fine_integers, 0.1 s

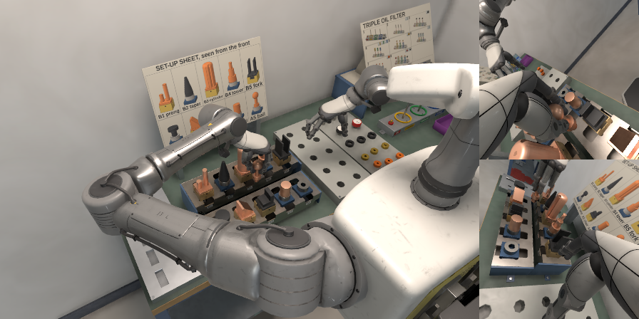R 536 -290 190, -1 1 -100, 53 85 0, 104, tips 9 -10 133, 25 112 135, 7 113 136, -11 43 71. L 520 6 194, 0 -3 -100, 33 94 -3, 6, tips 17 -39 133, 25 -62 135, 6 -61 134, -11 -46 60. Base. Camera -81 415 975, 61 -35 -71, -50 -86 0
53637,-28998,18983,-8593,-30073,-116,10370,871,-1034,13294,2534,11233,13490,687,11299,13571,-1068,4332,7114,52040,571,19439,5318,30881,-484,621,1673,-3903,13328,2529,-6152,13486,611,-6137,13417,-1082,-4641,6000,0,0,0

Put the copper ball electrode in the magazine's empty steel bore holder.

54623,-31229,19229,-9596,-29872,-84,10370,920,-1055,13316,2529,11232,13507,682,11319,13568,-1071,4351,7077,50577,-4976,19815,6397,30674,-617,0,1476,-5210,12910,2369,-5354,13199,594,-5517,13130,-1080,-4629,6029,-10,-11,-4
